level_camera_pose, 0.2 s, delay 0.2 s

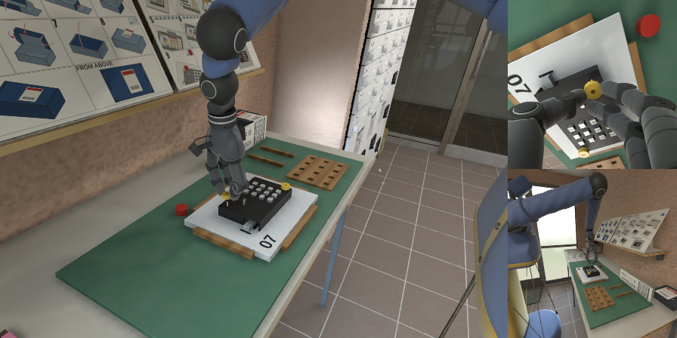R -34 418 691, 10 99 12, -56 -5 83, 8, tips 0 -19 176, 15 20 179, -15 4 176. Base. Camera 522, 3 46 89, 100 -6 0
R492605423510599512444495583008t500500500i500500500m500500500 B500500500

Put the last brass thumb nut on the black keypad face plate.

R491605423510599512444496583000t500502500i500494498m500503501
